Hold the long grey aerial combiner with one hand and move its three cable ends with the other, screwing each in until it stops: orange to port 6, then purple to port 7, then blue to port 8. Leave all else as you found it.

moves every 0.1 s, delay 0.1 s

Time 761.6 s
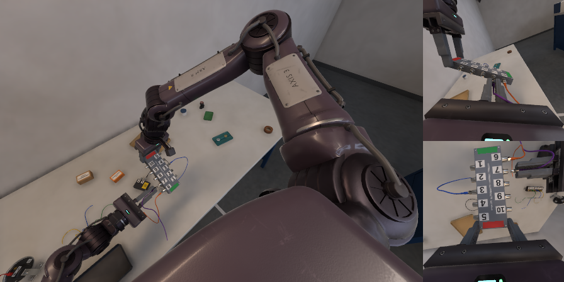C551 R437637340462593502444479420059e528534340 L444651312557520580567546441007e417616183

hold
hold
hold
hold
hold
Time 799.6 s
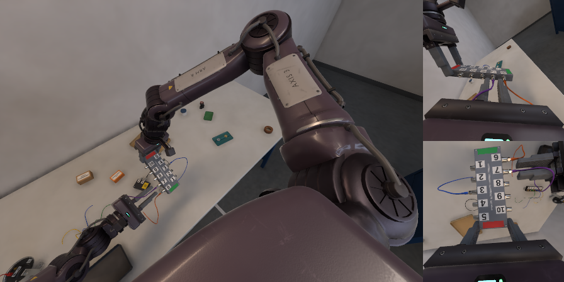C551 R437637340462593502444479420059e528534340 L443651309556521580557561445017e384582204

R506501502495506502500 L491484472481493471500
R509503504491510503500 L493484473479492469500
R512505507487514504500 L497487481479493470500
R515508509484518505500 L501492489480493472500
R518510510481521506500 L503496496481493474500
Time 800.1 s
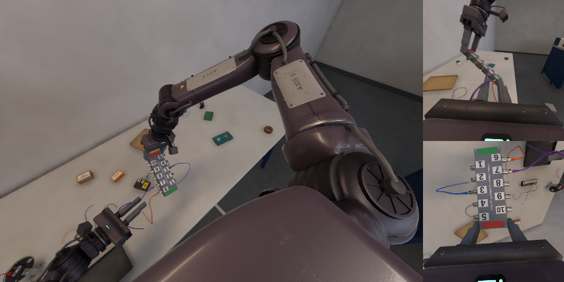C551 R441640343457590494432464437059e535539343 L439643297556521580582499443017e382576189

R519511509479523507500 L504498500482493474500
R520513507479525508500e534523500 L504499500483494475500
R520514503479525508500 L504499499483494475500
R520515500479525508500 L504498499483493475500
R519515496479524508500 L504498499483493475500e500502502
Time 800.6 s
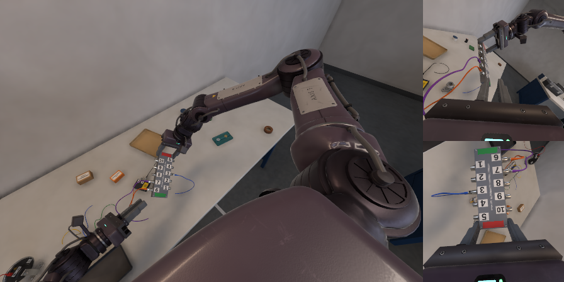C551 R450648346440578485422438492059e554552343 L440643296556521580574443464017e383577185

R518515494479524509500 L503498500483494475500
R518516492479524509500 L502499501483494475500
R517517490479525508500 L503499500482493475500
R515516487479525508500 L503499499482493476500
R513515483479524509500e513518490 L503499499482494476500
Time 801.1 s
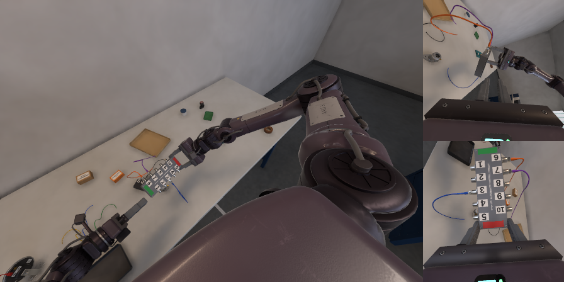C551 R459657343422562491443436552059e570564337 L442642297556521580540408497017e383578185

R511514481480524509500e509518491 L503498499483494475500
R509514479480524509500e506519492 L503499499483493475500
R507513479479524509500 L503499500482493475500
R505510477479524509500 L503498500482494475500
R503508476480524509500 L503498500483494475500
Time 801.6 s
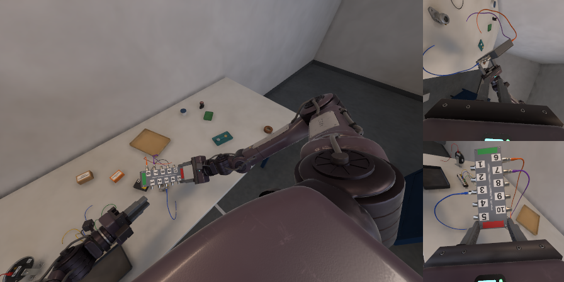C551 R464665333413549509487460591059e576575332 L443642298556521580492405531017e384580184

R500507476480524509500 L503499499483493475500
R498506476480524509500 L504499499483493476500
R496504476480524509500 L505500503486495480500e500503505
R495503477481523508500 L506502507489496484500
R494501481485519507500 L508504513493497490500
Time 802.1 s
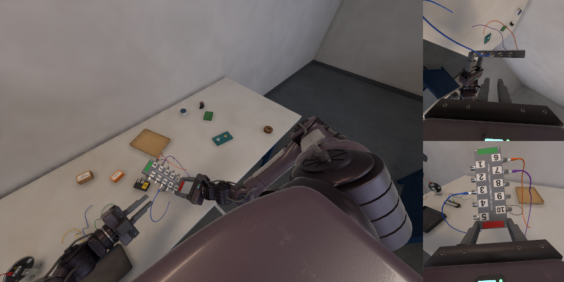C551 R464670321416544532536500593059e573590326 L445642299556521580451431553017e385582184

R495500484488515506500e487521490 L511506517497499496500
R497499488491511505500 L510508519
R498499492494507504500 L507509517
R500499496498504502500 L504510514
L501510511
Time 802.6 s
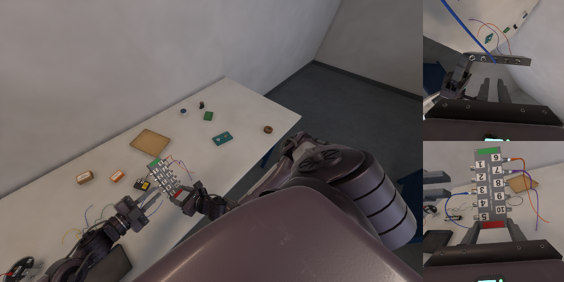C551 R462671314422545543556521580059e569600321 L449646308556521580445436555017e387588192

R501498499501500501500 L500508507
L500505504
L500502501
R501499499501500501500
hold
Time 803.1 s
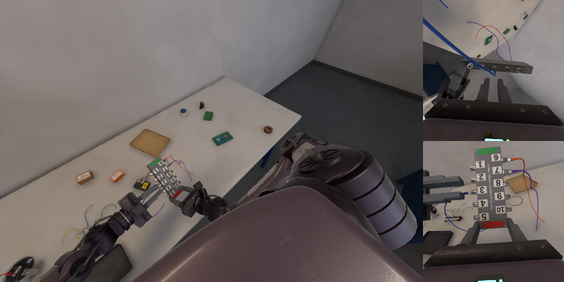C551 R462670314422544543556520580059e569600320 L449650312556521580446436555017e388592196

hold
hold
hold
hold
hold
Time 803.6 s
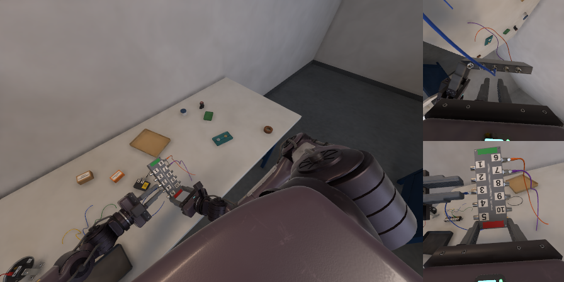C551 R462670314422544544556520580059e568601320 L449650312556521580446436555017e388591196

hold
hold
hold
hold
L499503502
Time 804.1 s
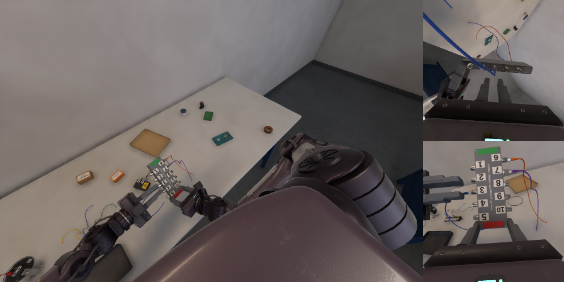C551 R462670314422544544556520580059e568601320 L449650312556521580446436555017e388591196

L498506504
L496508505501501499500
L495509505
L495508504
L496506502502500503500
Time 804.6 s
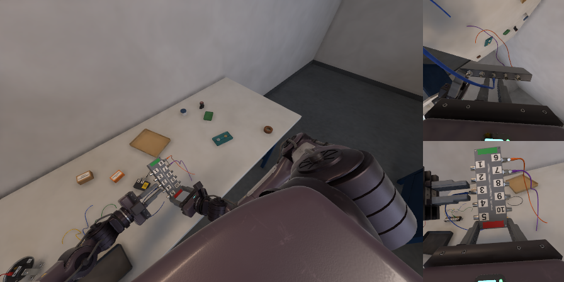C551 R462670314422544544556520580059e568600320 L447654314557520580445436555017e389593199

L497503500514505520500
L499501499527509538500e495492511
L500499499533511546500
L501499499534512547500
L501499499534512547500
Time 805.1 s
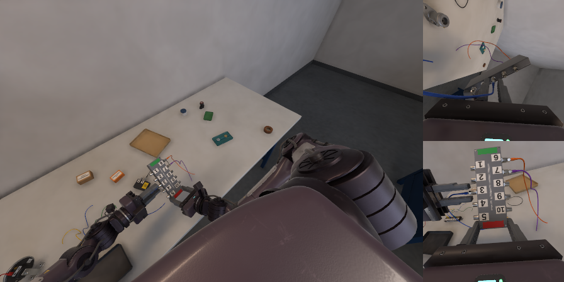C551 R462670314422544544556520580059e568601320 L445655315556520580498403525017e388591203

L501500499534512547500e496491514
L501500499533511547500
L500499499534511547500
L501499499534512547500
L501499499534512547500e498490517
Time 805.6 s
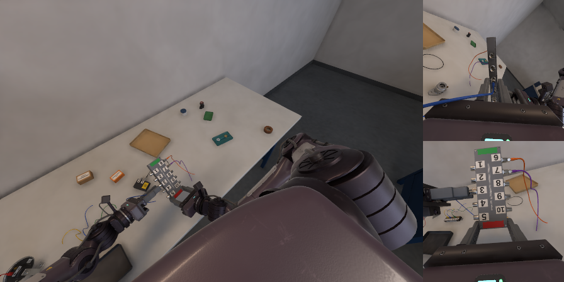C551 R462670314422544544556520580059e568601320 L445655315556520580574444462017e386587209

L501499499534512547500
L500499499533512547500
L500499499533512547500e500497508
L501499499531511543500
L501500498520507527500
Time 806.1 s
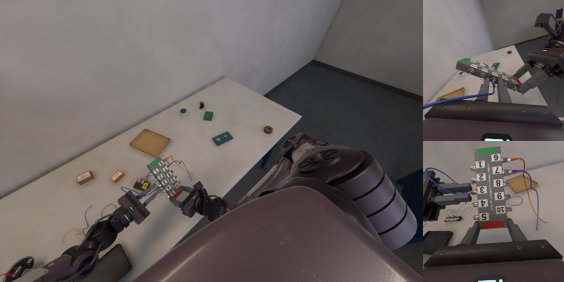C551 R462671314422544543556521580059e568601320 L445655315557520580566547441017e385582215

R500498499
hold
hold
hold
hold
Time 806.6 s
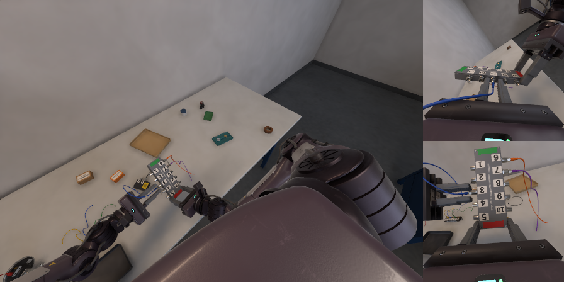C551 R462670314422544544556520580059e568601320 L445655315557520580555564445017e385582217

hold
hold
hold
hold
hold
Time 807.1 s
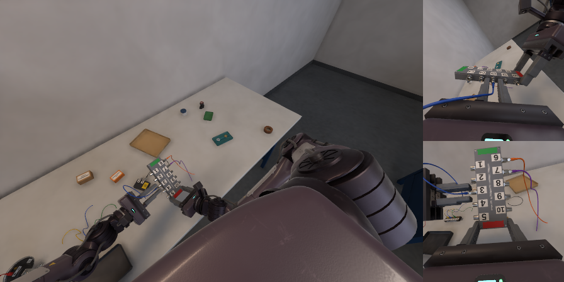C551 R462670314422544544556520580059e568601320 L445655315557520580555563445017e385582217

hold
hold
hold
hold
L501499499500500500482
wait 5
L501499499495498493500
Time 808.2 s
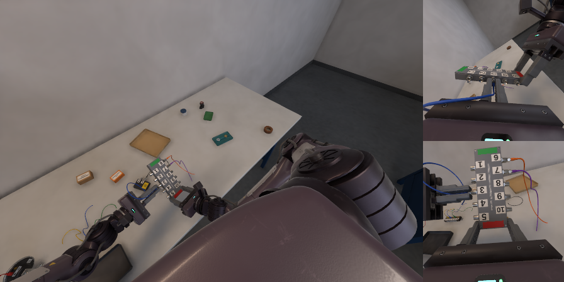C551 R462670314422544544556520580059e568601320 L445655315557520580555563445007e385582217

L501499499482493475500
L501499499471490459500
L501499498467489454500e502509489
L501499498466488453500
L501500499466488453500
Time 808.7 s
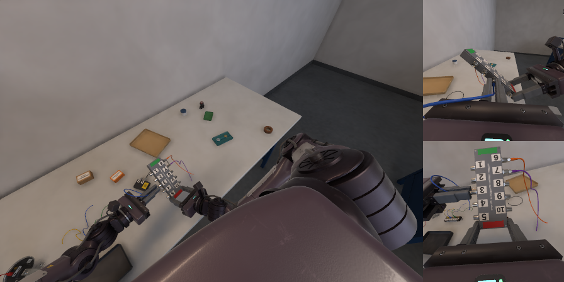C551 R462670314422544544556521580059e568601320 L445655315557520580582494443007e385584212

R500499499501500501500 L501500499467488453500
L501499499467488453500
R500498499 L501499499466488453500e503508491
L501499499467489453500
L501499499467489453500
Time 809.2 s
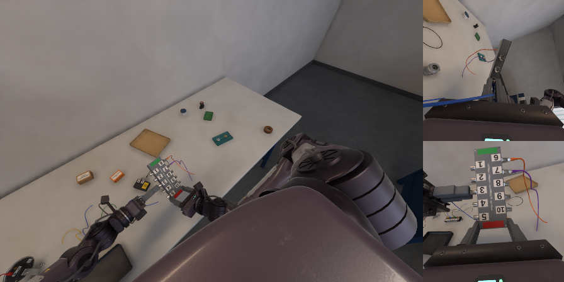C551 R462670314421544544556521580059e568601320 L445655315556520580541409494007e387589205

L501499499467488453500
L501499499466488453500e505508493
L502499499466489454500
L501499499467489453500
L501499499467488453500
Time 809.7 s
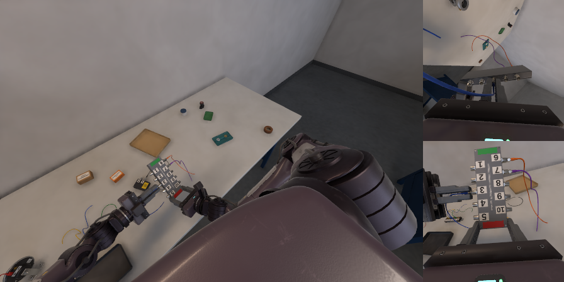C551 R462670314421543544556521580059e568601320 L445655315556520580454428551007e390594200

L501499499466488453500
L501499499467489453500e507508495
L501499499467489453500
L501499499466489453500
L501499499466488453500
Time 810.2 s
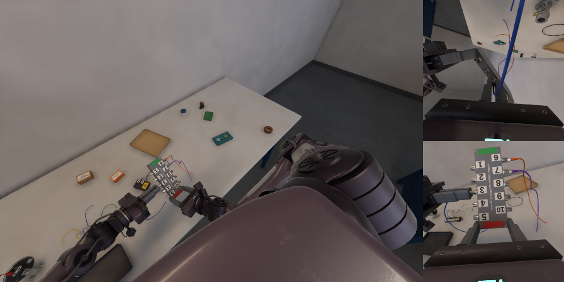C551 R461670314421543544556521580059e568601320 L445655315557520580419528551007e394599195

L501499499467488453500
L501499500467488453500e508509497
L501499500467488453500
L500499500467488453500
L500499499467488453500
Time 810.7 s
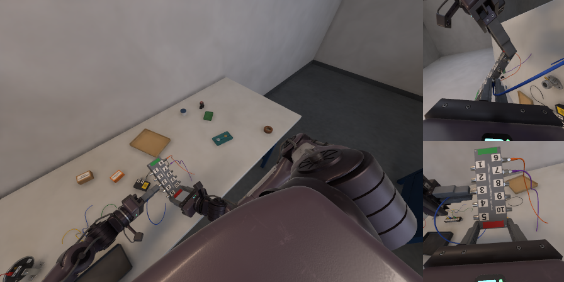C551 R461670314421544544556521580059e568601320 L445655315556520580476597493007e399605191

L501499499467489453500
L501499499467489453500e512510498
R501499499 L501499499472490461500
L500500499485494479500
L500499500496498494500
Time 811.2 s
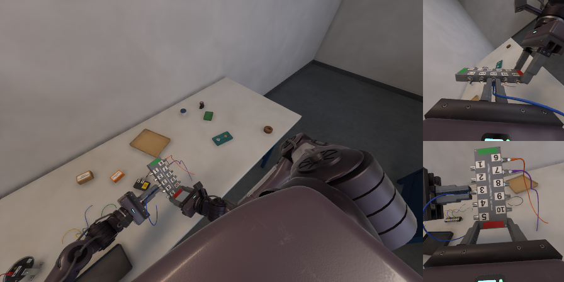C551 R461670314421544544556521580059e568601320 L445655315557520580553565446007e406610188

hold
L500499499
hold
hold
L500499499500500500500
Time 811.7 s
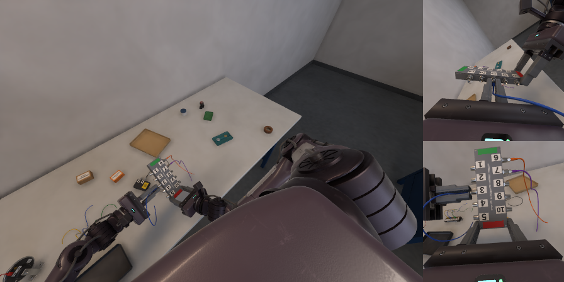C551 R461670314421544544556521580059e568601320 L445655315556520580555564446007e406611188

hold
L500500499
hold
hold
L500499499500500500510
L500499499500500500507
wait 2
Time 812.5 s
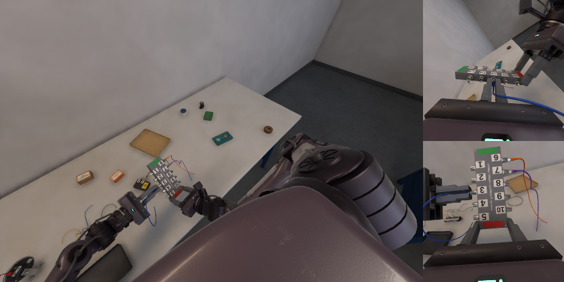C551 R461670314422544544556521580059e568601320 L445655315557520580555563445008e406611188

L501499498501500502500
L501499498512504516500
L501500498525509535500
L500499499532511545500
L501499499533512546500
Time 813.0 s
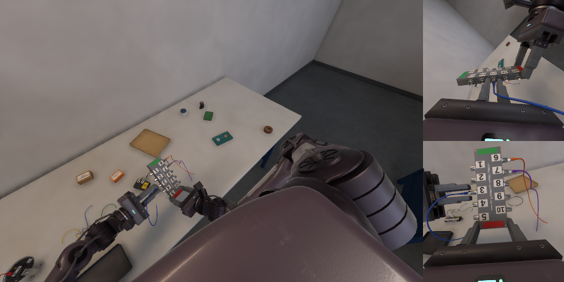C551 R462670314421544544556521580059e568601320 L445655315557520580532584457014e404609189

L501499499534512547500
L501499499534511547500
L501499499534511547500
L501499499533512547500e488488509
L500500499533512547500
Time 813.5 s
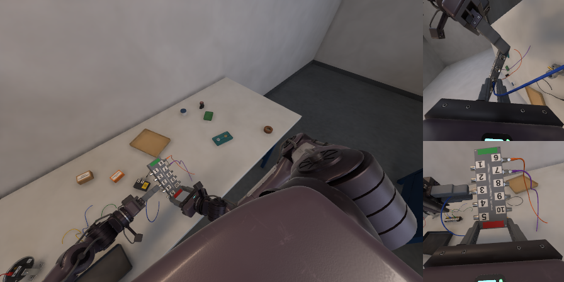C551 R462670314421544544556520580059e568601320 L445655315556520580446582518014e399604191

L500500499534511547500
L501500499534512547500
L501499499534512547500e490490510
L500499499534511547500
L501499499533511547500
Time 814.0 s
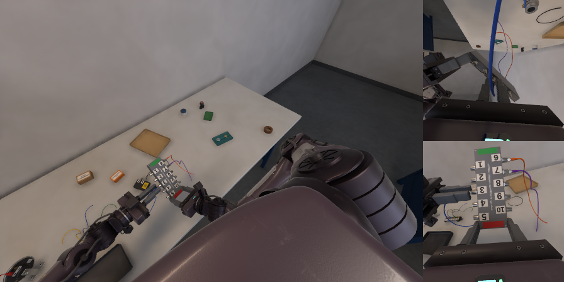C551 R462670314421544544556521580059e568601320 L445655315557520580421487560014e393598196

L501499499533511547500
L501499499534512547500
L501499499534512547500e493490512
L500499499534512547500
L500500499534511547500
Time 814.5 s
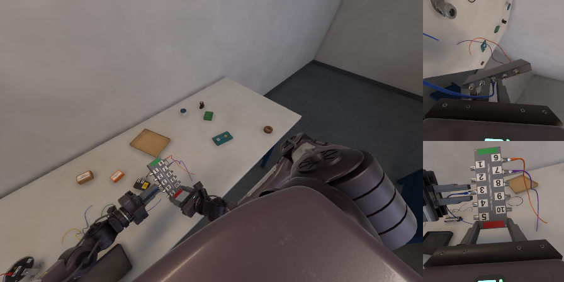C551 R462670314421544544556520580059e568601320 L445655315557520580485407534014e389593200

L501500499534511547500
L501499499533512547500e495490514
L501499499533512547500
L501499499534512547500
L501500499534512547500
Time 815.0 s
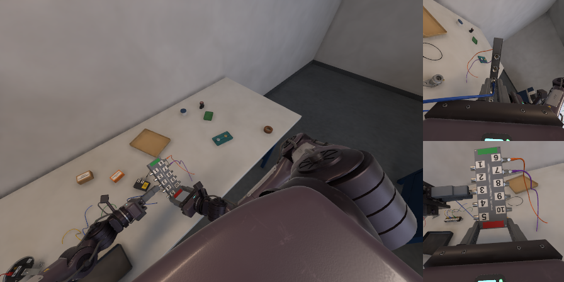C551 R462670314421544544556520580059e568601320 L445655315557520580567432470014e386588206

L500499499534512547500e497490515
L501499499534512547500
L501499499534512547500
L501500499533511545500
L501499499522508531500
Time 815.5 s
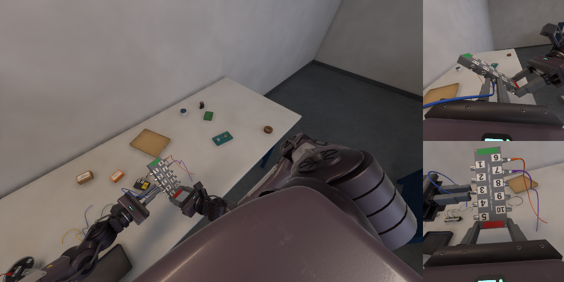C551 R462670314421544544556521580059e568601320 L445655315557520580572534440014e385583213

L501499498508503512500
hold
L501500498500500500500
hold
hold
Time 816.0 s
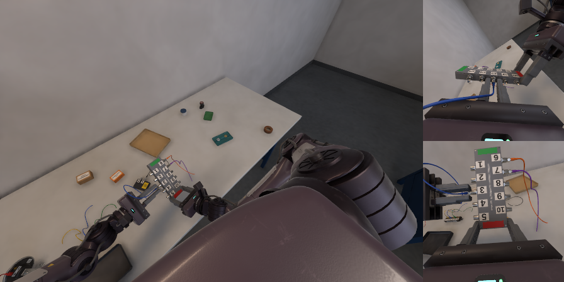C551 R462670314421544544556521580059e568601320 L445655315557520580555564445014e385582215

hold
hold
hold
hold
hold
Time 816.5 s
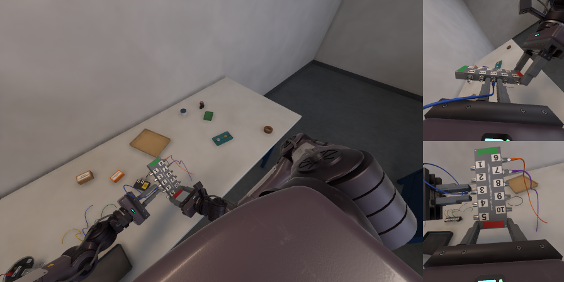C551 R462670314421544544556521580059e568601320 L445655315557520580555563445014e385582215

hold
L500499499500500500486
hold
hold
hold
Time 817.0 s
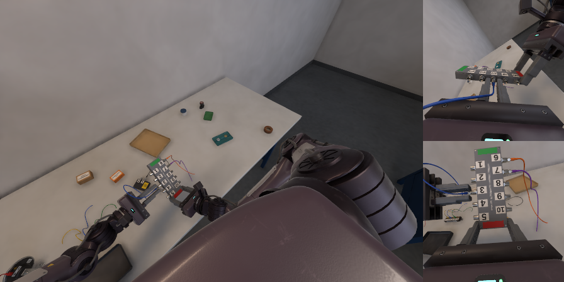C551 R462670314421544544556521580059e568601320 L445655315557520580555563445014e385582215

hold
hold
L501499499500500499500
L501499499489496484500e501502499
L501499499475491465500
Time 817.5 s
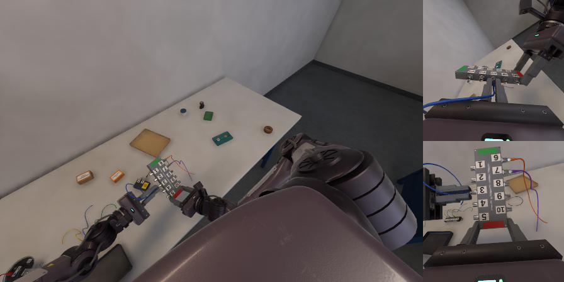C551 R462670314421544544556520580059e568601320 L445655315557520580555563445007e385582215

L501499499468489456500
L500499499467488454500
L500499499467488453500
L500499499466488453500
L501499499466488453500e503508491
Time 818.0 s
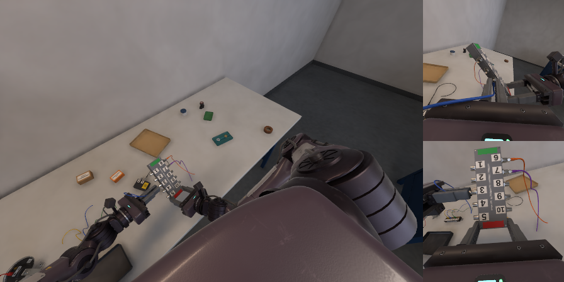C551 R462671314421544544556521580059e568601320 L445655315557520580581472449007e386587208

L501499499467488453500
L501499499467488453500
L501499499466488453500
L501499499466488453500
L501499499467488453500e505508493
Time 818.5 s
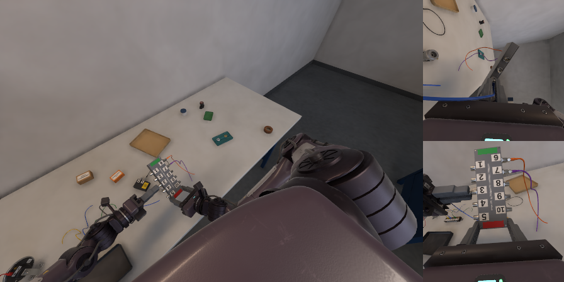C551 R462670314421544544556521580059e568601320 L445655315557520580524403507007e388592202

L501499499467489454500
L501499500467489454500
L501499499466488453500
L501499499466488453500
L501499499467488453500
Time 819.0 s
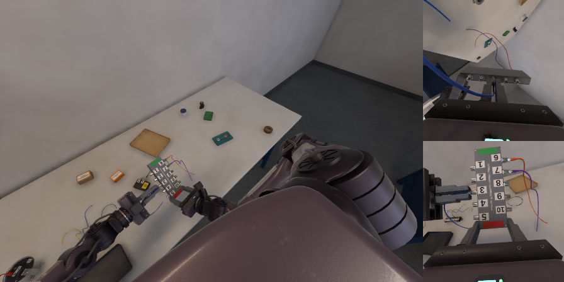C551 R462670314421544544556521580059e568601320 L445655315556520580439444557007e391596197

L501499499467488453500e507508496
L500499499467489453500
L500499500467489453500
L501500500467488453500
L501499499466488453500
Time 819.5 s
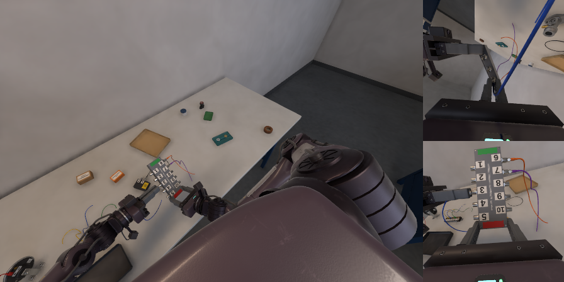C551 R462671314421544544556521580059e568601320 L445655315557520580423548542007e396601193

L501499499466488453500
L501499499467488453500e509509497
L501499499467488453500
L500499500467489453500
L500499500467488453500
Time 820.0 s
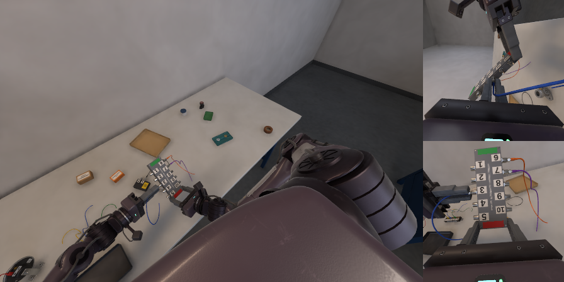C551 R462670314421544544556521580059e568601320 L445655315556520580494598479007e401607189

L501499499468488454500
L501499499478492469500
L501499499492497488500
hold
L500499500500500500500
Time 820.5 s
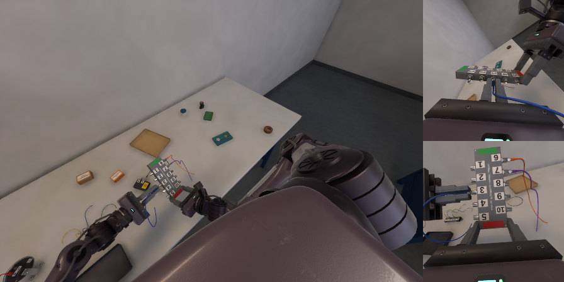C551 R461670314421544544556521580059e568601320 L445655315557520580555564445007e407612188

hold
hold
hold
hold
L501499499500500500510
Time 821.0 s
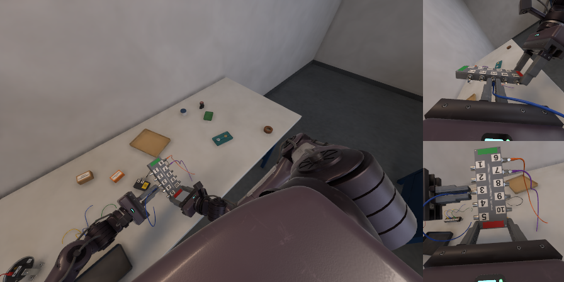C551 R461670314422544544556521580059e568601320 L445655315557520580555563445007e408612188

L501499499500500500507
hold
hold
hold
hold
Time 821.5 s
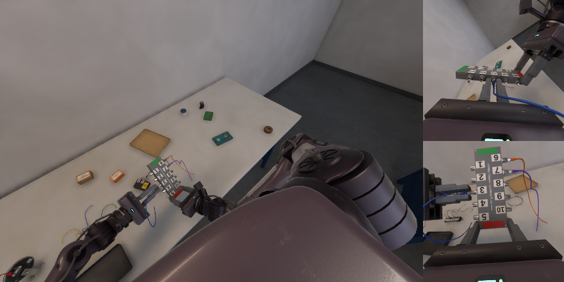C551 R462671314421544544556521580059e568601320 L445655315557520580555563445014e408612188

L500500499501500501500
L500499499512504516500e492494503
L501499499525509535500
L500500498532511545500
L501500498533512547500
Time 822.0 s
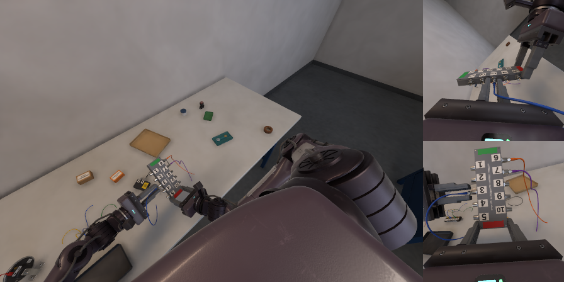C551 R461671314421544544556521580059e568601320 L445655315557520580532584456014e405609189

L501499499534512547500e486489507
L501499499534512547500
L500500499534511547500
L501499499534511547500
L501499499533512547500e489489509
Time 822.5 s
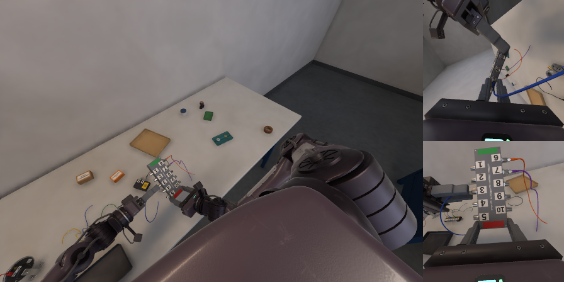C551 R462670314421544544556521580059e568601320 L445655315557520580446582518014e398604191

L500499499533512547500
L500499499534511547500
L501500498534511547500
L501499499534512547500e491490511
L501499499533512547500
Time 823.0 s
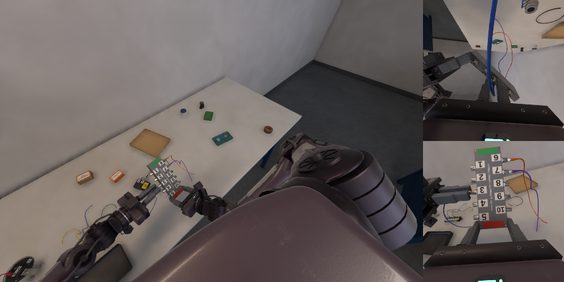C551 R462670314421544544556520580059e568601320 L445655315556520580420487559014e393599195

L500500499533511547500
L501500499534511547500
L501499499534512547500
L501499499533512547500e494490513
L501499499533512547500
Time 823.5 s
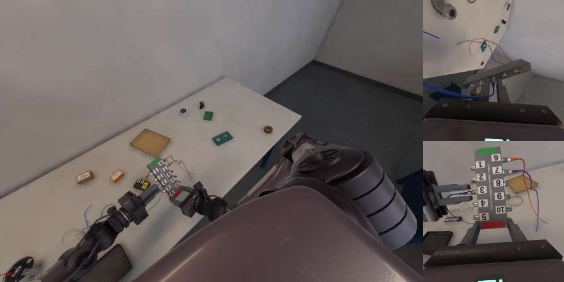C551 R462670314421544544556521580059e568601320 L445655315557520580486407533014e389594200

L501499499534512547500
L501499499534512547500
L501499499534512547500e496491514
L501499499534512547500
L500500499534512547500
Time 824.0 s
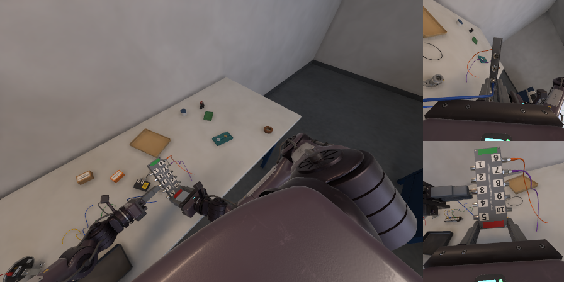C551 R462671314421544544556521580059e568601320 L445655315557520580567432470014e386588206

L500500499534512547500
L501499499534512546500e498491517
L501499499534512547500
L501499499533511546500
L501499499522507531500
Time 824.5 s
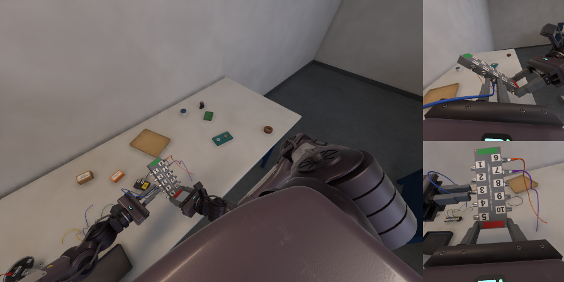C551 R462671314421544544556521580059e568601320 L445655315557520580572534440014e385583213

L501499499509503512500
hold
hold
hold
hold
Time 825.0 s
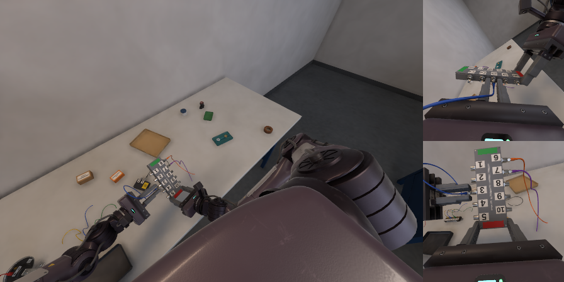C551 R462671314421544544556521580059e568601320 L445655315556520580555564446014e385582216

hold
hold
hold
L500500499500500500486
hold
